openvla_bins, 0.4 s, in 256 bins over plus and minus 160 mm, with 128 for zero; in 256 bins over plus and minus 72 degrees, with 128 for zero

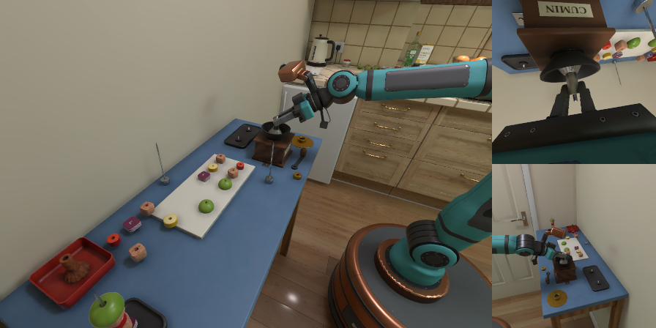R 109 -151 771, -83 37 41, -13 58 -80, 19. Camera 475, 3 -81 -59

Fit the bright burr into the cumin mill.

128 130 130 128 128 128 1
